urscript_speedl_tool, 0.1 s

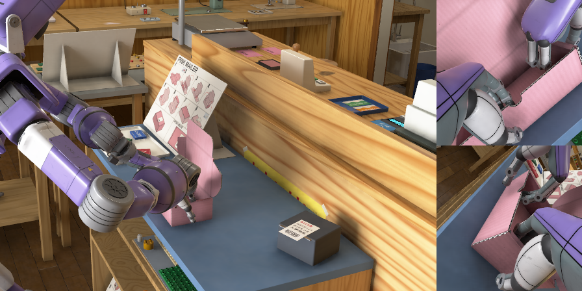R -57 842 1576, 33 93 17, -38 -3 92, 29, tips 14 25 124, 24 69 125, 7 69 125, -10 40 59. L -158 826 1673, 14 99 4, -96 14 -25, 26, tips 15 -26 124, 21 -68 125, 4 -67 125, -12 -68 122. Base. Camera 1670, 1 37 93, 100 -3 0

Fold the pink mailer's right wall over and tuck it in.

speedl(in_tool([0.000, 0.000, 0.000, 0.00, 0.00, 0.00]), a=5) # right
rq_move(176) # right
set_thumb([0.000, 0.000, 0.000]) # right
set_index([0.000, 0.000, 0.000]) # right
set_middle([0.000, 0.000, 0.000]) # right
set_ring([0.000, 0.000, 0.000]) # right
speedl(in_tool([0.000, 0.000, 0.000, 0.00, 0.00, 0.00]), a=5) # left
rq_move(187) # left
set_thumb([0.000, 0.000, 0.000]) # left
set_index([0.000, 0.000, 0.000]) # left
set_middle([0.000, 0.000, 0.000]) # left
set_ring([0.000, 0.000, 0.000]) # left
set_base([0.000, 0.000, 0.00])
